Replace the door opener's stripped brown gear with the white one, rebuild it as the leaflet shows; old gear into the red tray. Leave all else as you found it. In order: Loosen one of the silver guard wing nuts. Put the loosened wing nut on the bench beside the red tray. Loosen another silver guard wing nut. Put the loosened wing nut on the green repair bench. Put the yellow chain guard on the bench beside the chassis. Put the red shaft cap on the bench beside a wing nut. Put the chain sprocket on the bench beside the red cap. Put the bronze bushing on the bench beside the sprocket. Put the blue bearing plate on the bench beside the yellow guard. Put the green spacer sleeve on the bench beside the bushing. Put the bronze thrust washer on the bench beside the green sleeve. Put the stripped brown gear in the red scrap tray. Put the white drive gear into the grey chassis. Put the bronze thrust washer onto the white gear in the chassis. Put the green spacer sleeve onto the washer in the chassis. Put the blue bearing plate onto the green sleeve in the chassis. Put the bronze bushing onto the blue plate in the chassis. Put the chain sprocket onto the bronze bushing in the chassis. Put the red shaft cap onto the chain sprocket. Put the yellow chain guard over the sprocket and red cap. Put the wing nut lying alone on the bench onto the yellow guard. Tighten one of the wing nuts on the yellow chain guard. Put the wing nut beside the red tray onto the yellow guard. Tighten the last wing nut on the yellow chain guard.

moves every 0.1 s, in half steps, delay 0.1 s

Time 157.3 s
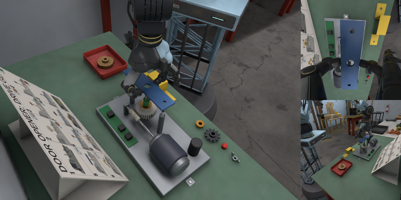C548 R507625376502600502579497561044t500464659i530604673m500531659r470594676e503496473

hold
hold
hold
hold
R500498500
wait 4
R500500502503500503500
R502502501505498505500t500513495m500478490
R502504500
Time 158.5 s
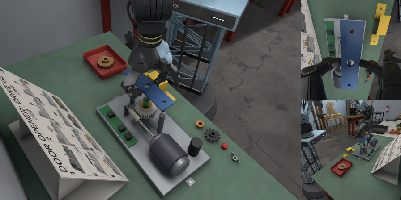C548 R507625376502600503579497561044t500464659i530604673m500531659r470594676e503496473

R500506500500500502500
R500508500
R502510500
R500510500
R499508502
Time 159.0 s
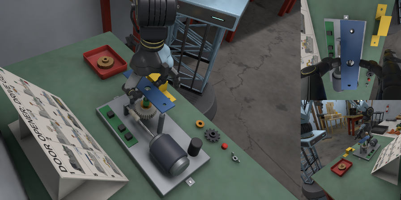C548 R508628376500600504579497561044t500464660i530604673m500531659r470594676e504497471

R500506502
R502508500
R500510500
R500510500
R500508500
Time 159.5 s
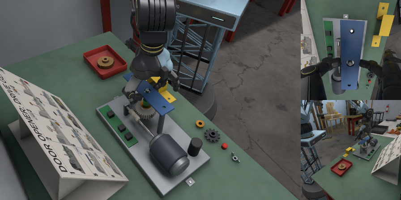C548 R507631376500600504579497561044t500464660i530604673m500531659r470594676e503498470

R500508500
R500508502
R500508502
R500508500
R500508500
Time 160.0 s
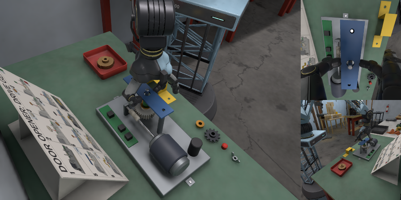C548 R508634376500600504579497561044t500464660i530604673m500531659r470594676e503500468

R500508500
R500508502
R500508502
R500508500
R500508500
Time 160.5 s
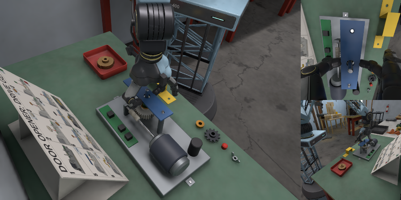C548 R507637376500600504579497561044t500464660i530605673m500531659r470594676e502501467

R500508500
hold
R502500501
hold
hold
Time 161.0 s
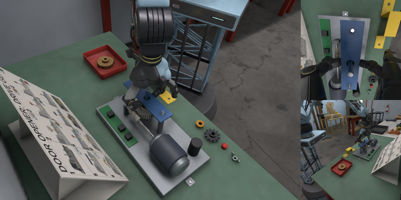C548 R507639376500600504579497561044t500464660i530605672m500531659r470594676e502502466

R500500500t500509497m500483493
R500500500500502500500t500503499i500501499m500494498
Rt500500501i500501500m500499500
R500500500500500500500m500501500e492504502
Rt500500501i500502499
Rt500500502i500501500
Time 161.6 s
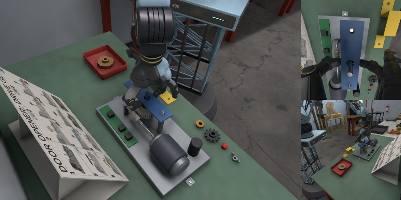C548 R508639376500600504579498561047t500462660i530604673m500532660r470594676e501502467

R500500500t500497506i500501500m500502502r500502499
Rt500491510i500507496m500508510r500511494
Rt500494507i500512491m500509511r500520489
Rt500496504i500512491m500505506r500520488
R500498500t500500499i500508494m500500501r500517488
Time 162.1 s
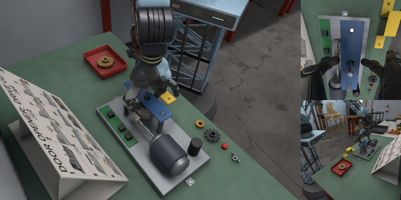C548 R508639376500600504579497561062t500455669i530610669m500541669r470605671e501502467

R500486500t500502497m500499499r500511492
R500472500t500502497i500505496m500499499r500507494
R500452500t500502497i500505496
R500438500i500505496r500502498
R500428500i500505496
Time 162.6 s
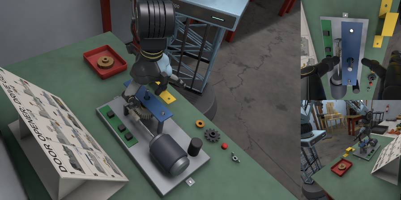C548 R508634376500600504579498561061t500456668i530619662m500540669r470623658e502500469

R504430501t500502498i500505496m500498497
R529440499t500505493m500495492
R559456498t500508491m500492492
R588484497500500500500t500509493m500491495
R600512496498500500500t500507497m500496498
